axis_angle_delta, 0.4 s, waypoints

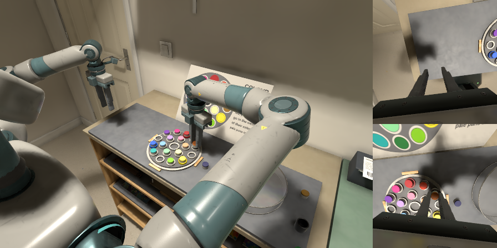R 602 -10 69, 0 0 -100, -26 -97 0, 25. L 506 425 146, 0 0 -100, 0 -100 0, 44. Base. Camera 54 -364 664, 64 47 -61, 58 -81 -1

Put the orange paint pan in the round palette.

right position: 0.0 0.1 -0.9; rotation: 0.63 -0.44 -0.63 0.1; gripper: 0.0
left position: 0.0 0.0 0.0
base: 0.0 0.0 0.0
